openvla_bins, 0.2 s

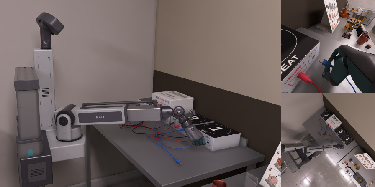R 341 297 1564, 28 82 50, 50 32 -81, 0, tips 18 35 104, 19 60 104, 7 33 70, -8 28 64, -17 31 56. Base. Camera 683, 3 -97 -24

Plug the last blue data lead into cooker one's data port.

128 129 128 128 128 128 0 128 128 129 127 129 129 128 128 128 128 128 128 128 128 128 128 128 128
